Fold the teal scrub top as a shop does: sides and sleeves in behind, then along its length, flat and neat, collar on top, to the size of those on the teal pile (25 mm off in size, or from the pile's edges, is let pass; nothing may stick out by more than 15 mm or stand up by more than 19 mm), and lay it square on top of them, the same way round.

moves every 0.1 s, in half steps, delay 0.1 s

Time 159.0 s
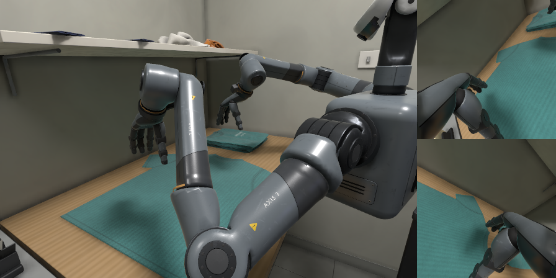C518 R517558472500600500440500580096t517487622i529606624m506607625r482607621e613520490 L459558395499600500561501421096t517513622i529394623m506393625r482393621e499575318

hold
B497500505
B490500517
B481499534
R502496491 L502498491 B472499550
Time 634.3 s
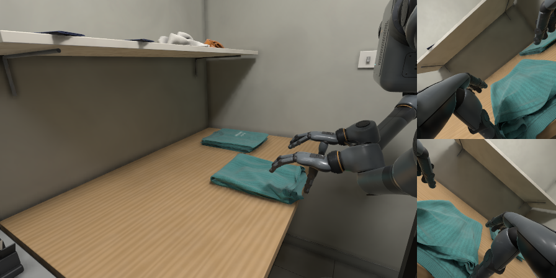C518 R591592463456585528428448545096t517487622i529606624m506607625r482607621e704534478 L562592418456585528572552455096t517513622i529394624m506393625r482393621e578528314

R513538488505500511500 L518538491506500509500
R514540490507500511500 L514540492506500509500
R510542491506500507500 L511540493504500509500
R507542494503500505500 L507540496504500507500
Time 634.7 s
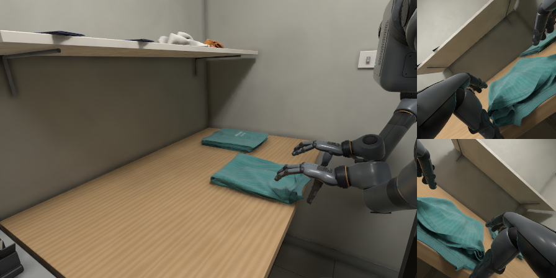C518 R594600460449580532432440543096t517487622i529606624m506607625r482607621e702536477 L565600416450580532568560457096t517513622i529394624m506393625r482393621e581532317

R503538497 L506540498
R502536499 L502536499
R499534498 L500532500
R500520500 L500520500
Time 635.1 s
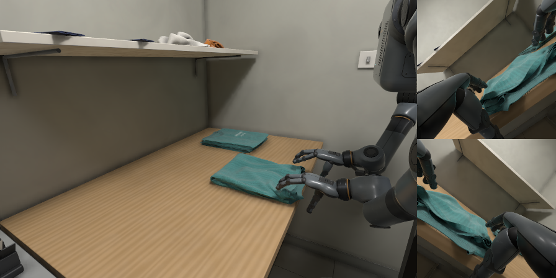C518 R594608460448579533434438542096t517487622i529606624m506607625r482607621e698538476 L566608416448579533567562458096t517513622i529394624m506393625r482393621e583536320

R500506500 L500506500
hold
hold
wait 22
R500506500 L500506500
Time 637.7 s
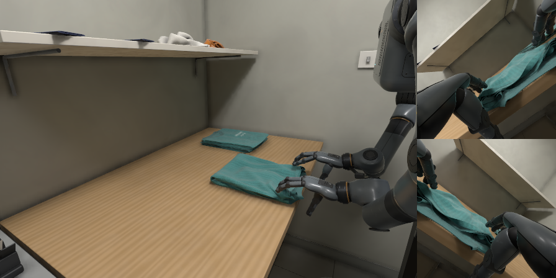C518 R594610460448579533433439542096t517487622i529606624m506607625r482607621e697539476 L566610416448579533567561458096t517513622i529394624m506393625r482393621e583536321

R500512500 L502512499
R501516498 L502518499
R501518498 L502520499
R499520498 L502520501
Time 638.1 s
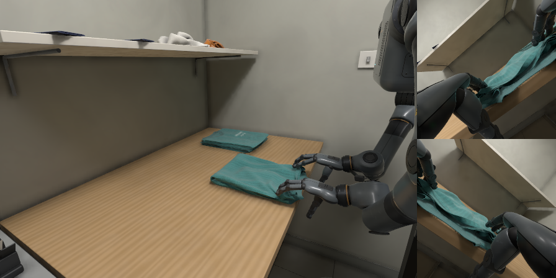C518 R594613460448579533433439542096t517487622i529606624m506607625r482607621e696540475 L566613416448579532567562458096t517513622i529394624m506393625r482393621e584537322

R499522498 L502520501
R499518498 L500518500
R501514498 L501514502
hold
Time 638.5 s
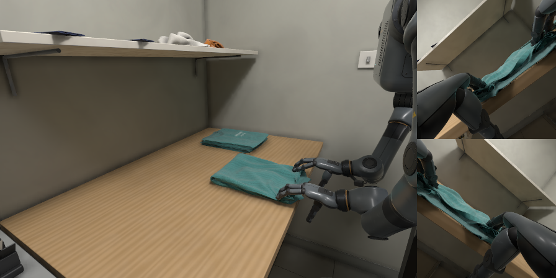C518 R594617459448579533433438542096t517487622i529606624m506607625r482607621e694542475 L567617416448579533567562458096t517513622i529394624m506393625r482393621e584539324

L502504499
R500500500 L499502498m500501500
hold
hold
Lm500501500
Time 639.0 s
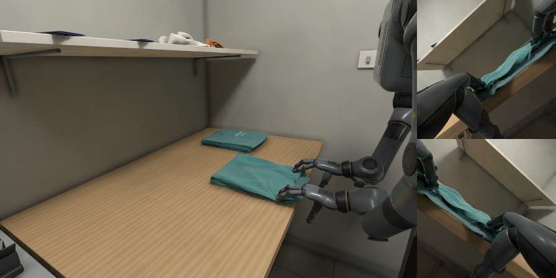C518 R594617459448579533433439542096t517487622i529606624m506607625r482607621e694542474 L567617416448579533567562458096t517513622i529394623m506392625r482393621e585539325

hold
L500502500
R500502500 L500504500i500499500
R502504499 L502506499m500502500
R503502497 L505504497
R507500494 L509502496e497498503
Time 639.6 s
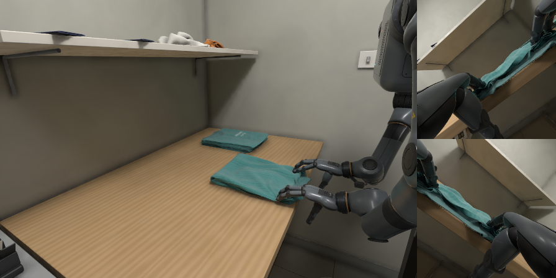C518 R595618459448579533433439542096t517487622i529606623m506607625r482607621e694542474 L567618416447579533567562458096t517513622i529393623m506392624r482393621e585540325

R514500490 L514502492i500501500
R520500489 L518502489m500503500
R522500488 L523500486
R518500489 L521500486m500503501
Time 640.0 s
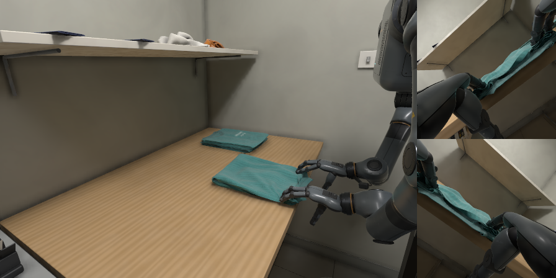C518 R598618457448579533433439542096t517487622i529606623m506608625r482607621e695541474 L570618414448579533567562458096t517513622i529395624m506392624r482393621e585539325

R509500494 L513502493
hold
hold
Li500498499
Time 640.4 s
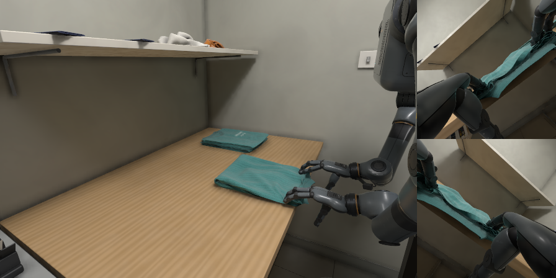C518 R599618456448579533433439542096t517487622i529606623m506608625r482607621e696541473 L572618413447579533567562458096t517513622i529395624m506393624r482393621e586539324

Ri500501500
hold
hold
Li500498499
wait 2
Li500497499
hold
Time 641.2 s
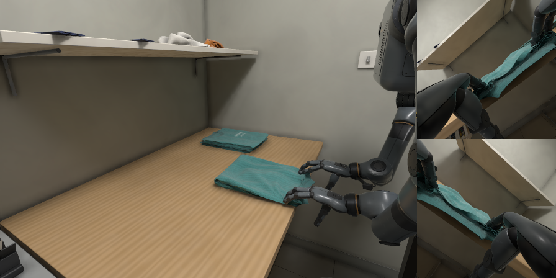C518 R599618456448579533433439542096t517487622i529606624m506608625r482607621e696541473 L572618413447579533567562458096t517513622i529395624m506393624r482393621e586539324

Li500498499
hold
Lm500503501
Li500499499
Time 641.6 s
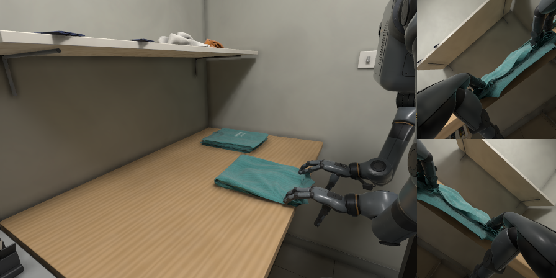C518 R599618456448579533433439542096t517487622i529606624m506608625r482607621e696541473 L572618413448579533567562458096t517513622i529394623m506393624r482393621e586539324

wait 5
Li500497498
hold
Li500496498m500503500
hold
Li500496498
hold
R500502500 Li500496498
R500504500 Li500496498
R502504499 Li501495497
L503500497m500503501
R507502496 L509500496
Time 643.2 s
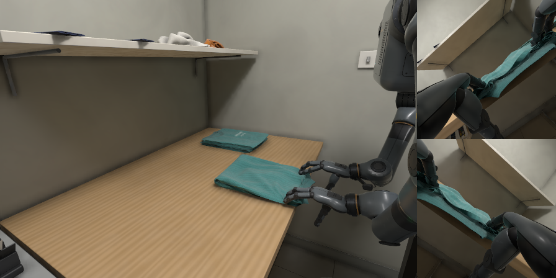C518 R600618456448579533433439542096t517487622i529606623m506608625r482607621e695541473 L572618413448579533567562458096t517513622i529393623m506393624r482393621e586539324

R511502493m500499500 L513502493
R516500490 L516502490
R519500487 L518500489
R519500487 L520500489
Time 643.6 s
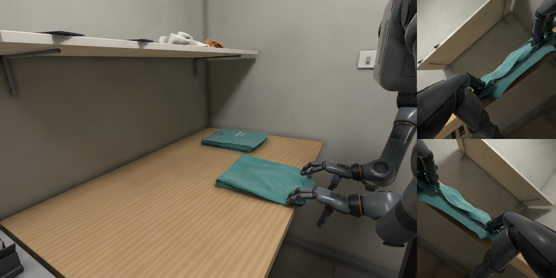C518 R602618455448579533433439542096t517487622i529606623m506607625r482607621e696540473 L574618411448579533567562458096t517513622i529392622m506392625r482393621e587539324

R518500489 L518502489i500497498
R511500495 L511502493
Rm500499500
R500500500 Lm500504501
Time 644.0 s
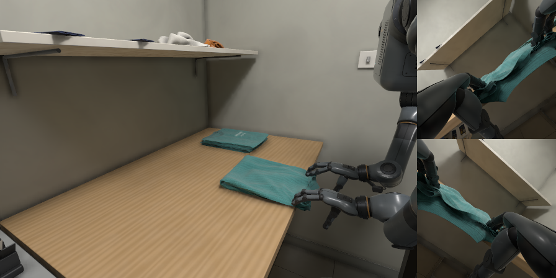C518 R605618452448579533433439542096t517487622i529606623m506607625r482607621e698540472 L578618409448579533567562458096t517513622i529392622m506393625r482393621e589539323

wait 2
Lm500504500
hold
Li500497498
hold
Lm500503501
Ri500501499
hold
Ri500501499
hold
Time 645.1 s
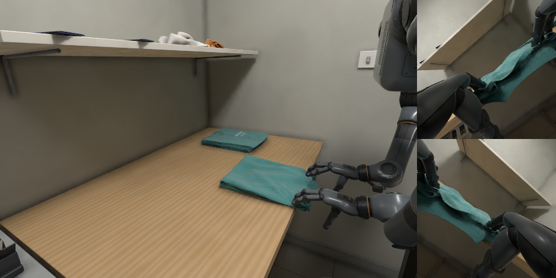C518 R605618452448579533433439542096t517487622i529605624m506607624r482607621e698540472 L578618409448579533567562458096t517513622i529392623m506393625r482393621e589539323

hold
Ri500503498
Lm500503501
Ri500504498
Rm500501500
Ri501505497
Ri501505497
Ri501505497
Ri501505497m500499500
Lm500503500
Ri501505497
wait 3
Lm500502501
Rt500507502i500499500m500498500r500498500 L500500500500500500500t500498501i500499500m500504501r500502500
R498500501503500505500t500514502i499492502m500492500r501492500 L498500501503500503500t500493502i499507501m500508500r501508500
R496498501506500509500t500517501i499487501m500487500r501488500 L495500503506500509500t500489502i499513502m500512500r501512500
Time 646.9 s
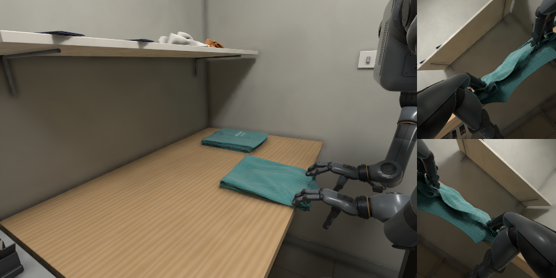C518 R605618452448579533434438542096t517490623i529606623m506606624r482606621e698540472 L578618409447578533566562458096t517512622i529392623m506394625r482394621e589539323

R495500503507500513500t500513500i499489500m500487500r501488500 L493500504507500513500t500486501i499514502m500512500r501511500
R493502506510500516500t500503499i499491499m500487500r501488500 L491500504508500516500i499514501m500513500r501511500
R491502504511500518500t500502500m500495500r500495500 L491502504511500518500i499507500m500511500r500504500
R491504504511500520500i499493500m500495500r500495500 L491504506513500517500i499506500m500505500r500504500
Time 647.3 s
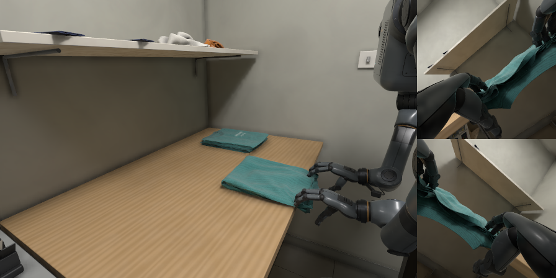C518 R604618453440570538441429537071t517504623i528593624m506591624r483591621e694542471 L576617410439570538559572463075t517497626i528406625m506406624r483409621e589541326

R491504504511500520500t500508500i500496500m500500501r500496500 L491506506511500518500t500498498i499506500m500505500r500503500
R491504504513500517500t500501500m500499500r500499500 L491506506511500520500t500497500i499508500m500505500r501508500
R491504504513500517500i500498500m500498500r500499500 L491504506511500520500t499500500i500503500m500501500r500500499
R491502506511500518500i500497501 L491502504511500518500t500493500i500505500m500502500r500503500
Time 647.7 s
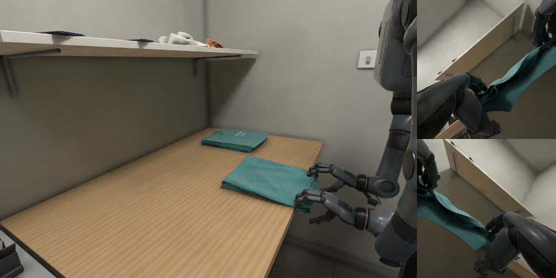C518 R602618455430557544452418530065t517508623i527589624m506589625r484587621e688545469 L574618412430556544548583470066t517494624i527412624m506412624r484414621e591544332

R491502506508500516500 L491502504510500514500t501480499i499511500m500505500r500503500
R493502504507500513500 L491502504507500513500t500501500i500502501m500501501r500501500
R494500502506500507500 L493502504504500509500t500506500i500497501r500498500
R496500501503500503500 L497502503503500505500m500498500
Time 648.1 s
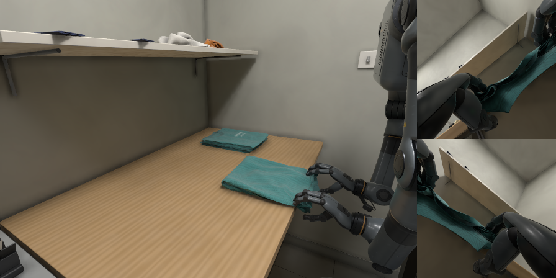C518 R600618456424545547462411524064t517506623i527587625m506587625r484587621e681548466 L572618413425545547538589476055t517486624i527416625m506414625r484415621e593547338

R498500501501500504500 Li500497500
hold
Ri500501499
Li500501500
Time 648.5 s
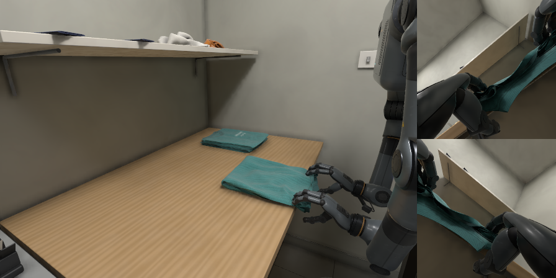C518 R599618456423543548463410523064t517506623i527586625m506587625r484587621e680549465 L572618413424544548537590477065t517494624i527412625m506413625r484413621e593548340

hold
hold
Rt500505500i499494500m500496500r500495500 L500498500t500496500i500502500m500504500r500504500
R500496500t500506500m500495500 L500496500i500503500m500505500r500505500
R499494502i499493500m500495500r500495500 L500496500m500505500
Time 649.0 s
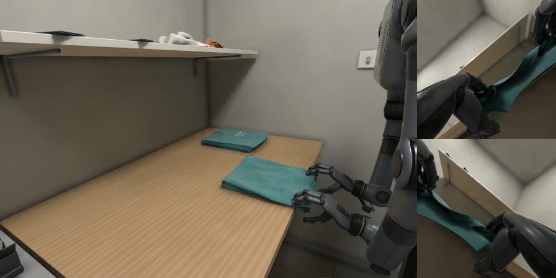C518 R599618456424544548463410523063t517507623i527586624m506587625r484586621e680549465 L572618413424544548537590477064t517493624i527413625m506413625r484414621e593548340

R499494502t500505500i499494500m500495500r500495500 L498496501t500496500i500503500m500505500r500505500
R498494501t500504500i499495500m500495500r500495500 L496494501i500503500m500505500r500505500
R498494501t500504500i500495500m500495500r500495500 L497492503t500496500i500504500m500505500r500505500
R497492503499500498500t500504500i500495500m500495500r500495500 L497492503t500496500i500504500m500505500r500505500
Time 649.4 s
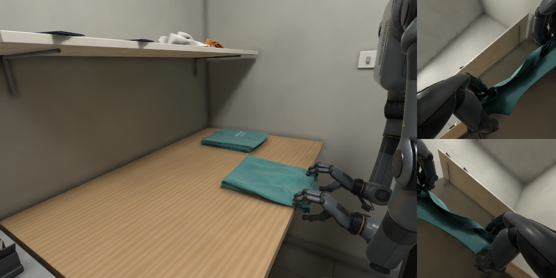C518 R599617456424544548463410524050t517514623i526579624m506580625r484579621e681548466 L571616413424544548537590477055t517489624i527416625m506419625r484420621e592547339

R497492503t500504500m500495500r500495500 L498492501499500498500t500496500i500504500m500505500r500505500
R498492501499500498500t500504500i500496500m500495500r500495500 L498492501t500496500i500505500m500505500r500505500
R498492501497500497500t500504500i500496500m500495500r500495500 L499494502497500497500t500496500i500505500m500505500r500505500
R499492502496500493500t500504500i500496500m500495500r500495500 L497492503496500493500t499496500i499506500m500505500r500505500
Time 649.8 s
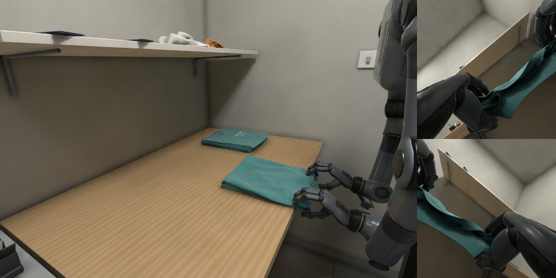C518 R598615457424545547462411524040t517518623i526574624m506574625r485574621e682548468 L571615413424545548538589476045t517484624i526421625m506425625r485426621e591547337

R499492502496500491500t500504500i500496500m500495500r500495500 L498490501496500491500t499496500i499506500m500505500r500505500
R499490502493500489500t500504500i500496500m500495500r500495500 L498490501493500489500t500495500i499506500m500505500r500505500
R496490501493500489500t500504500i500496500m500495500r500495500 L498490501493500489500t500495500i499507500m500505500r500505500
R497490503493500487500t500504500i500496500m500495500r500495500 L496492501491500488500t500495500i499507500m500506500r500506500
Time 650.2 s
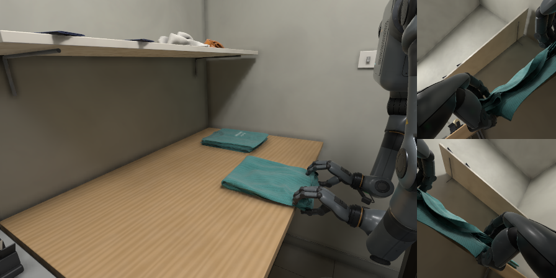C518 R598613457427552546456414527030t517522623i526569624m506568625r486567621e686546471 L570613414427551546544586473034t517480624i526428625m506431625r486432621e589545333

R499490502490500486500t500504500i500496500m500495500r500495500 L497492503490500486500t500495500i499507500m500506500r500506500
R499490502490500486500t500504500i500496500m500495500r500495500 L497490503492500486500t500494500i499507500m500506500r501506500
R496492501493500487500t500504500i500496500m500494500r500495500 L498492501493500487500t500494499i499507499m500506499r501506500
R496494501496500491500t500505500i500496500m500494500r500495500 L498494501493500489500t500494499i499508499m500506499r501506500
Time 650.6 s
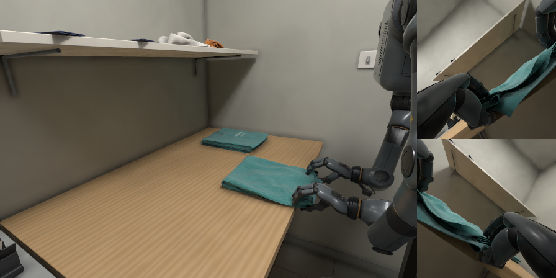C518 R598612457433562542448421533020t517527624i525565624m506562625r486561621e691543473 L570611414433561542552579467021t517474624i525436625m506437625r486439621e587541328

R498494501496500493500t500505500i500496500m500494500r500495500 L499494502496500493500t500494499i499507499m500506499r501506500
R499496502497500495500t500505500i500496500m500494499r500495500 L498496501497500495500t500496500i499506500m500505500r501506500
R499498502497500495500t500505500i500495500m500493499r500495500 L500498500497500497500t500496500i499507500m500506500r501506499
Rt500506500i500495500m500493499r500495500 L500500500499500496500t500495500i499508499m500506499r501506499
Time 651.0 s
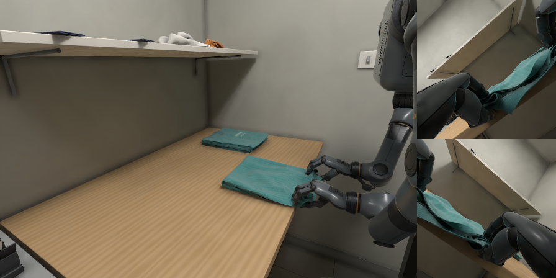C518 R597611457437567540443426536011t517531624i525560625m506556625r487555621e693542475 L570610414437567539557574464012t517470624i524442626m506442625r487447622e586540325

Rt500507500i499494500m500493499r500495500 Lt500493500i499510498m500507499
Rt500503499i499493499m500495498r500495500 Lt501490498i499509497m500505498
Ri499492499m500497498 Lt503474491i498519493m500510495
R500500500t500505499m500496498 Lt505460481i498527487m500515492r500501500
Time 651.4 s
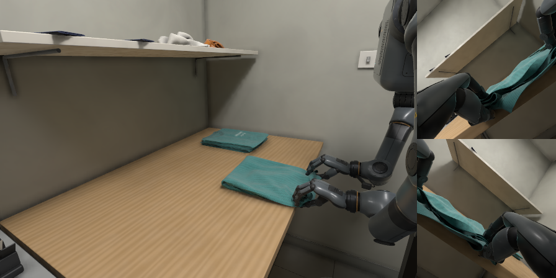C518 R597610457438568539442427536008t517532625i524557626m506554627r487550621e694541475 L570610414438568539558573464009t517470625i524445626m506444626r487451621e586539325

Rt501512498i500495498m500495498 Lt506457477i497530485m500516491
Rt502520495i499492496m500493497 Lm500516492
Rt504534487i499483492m500488494 Lt506459478
Rt507544476i498474487m500484491
